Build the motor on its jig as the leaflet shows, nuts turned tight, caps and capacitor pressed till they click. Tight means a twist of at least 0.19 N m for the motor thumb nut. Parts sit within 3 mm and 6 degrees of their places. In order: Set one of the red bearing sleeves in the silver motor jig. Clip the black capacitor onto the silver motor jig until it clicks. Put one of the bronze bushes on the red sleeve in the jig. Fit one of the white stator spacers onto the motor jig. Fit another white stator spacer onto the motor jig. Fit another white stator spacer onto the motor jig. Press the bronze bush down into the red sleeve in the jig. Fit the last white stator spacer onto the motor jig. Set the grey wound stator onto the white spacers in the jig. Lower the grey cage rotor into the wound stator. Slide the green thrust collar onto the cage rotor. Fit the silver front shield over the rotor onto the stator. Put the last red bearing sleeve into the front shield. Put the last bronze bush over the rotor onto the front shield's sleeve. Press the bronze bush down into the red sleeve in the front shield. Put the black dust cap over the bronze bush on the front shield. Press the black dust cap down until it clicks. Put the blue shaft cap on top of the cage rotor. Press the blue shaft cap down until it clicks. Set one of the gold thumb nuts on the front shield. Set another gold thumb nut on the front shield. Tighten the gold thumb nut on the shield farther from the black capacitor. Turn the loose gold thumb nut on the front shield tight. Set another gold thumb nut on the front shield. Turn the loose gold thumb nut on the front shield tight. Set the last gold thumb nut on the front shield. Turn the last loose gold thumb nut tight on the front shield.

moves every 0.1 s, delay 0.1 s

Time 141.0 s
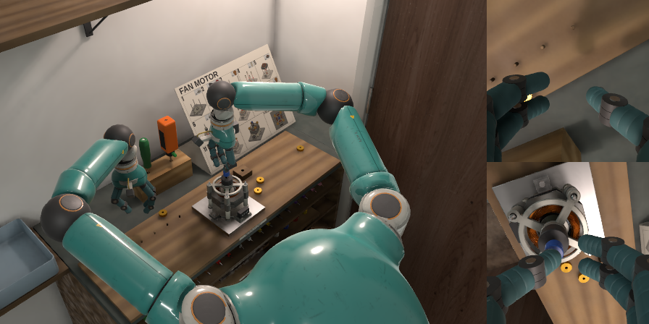C540 R482717508498600507449493585015t500485644i512517646m488517647e554675515 L423736487504600501402504482031t500525645i512476647m488476647e411671413

R502491500t500487503i500504500m500504500
R511495510t500491500i500507500m500507500
R521503522t500500497e524500505
R530512532499500500500t500504497
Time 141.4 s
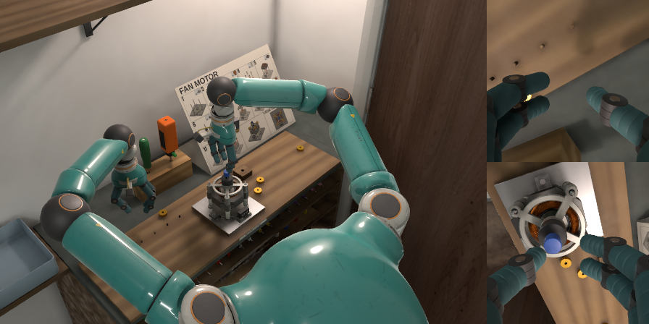C540 R483714510498600508448493585032t500471649i512520646m488519647e556674515 L423736487504600501402504482031t500525645i512476647m488476647e411671413

R534516537
R536518540
R536518539499500500500
R536519539
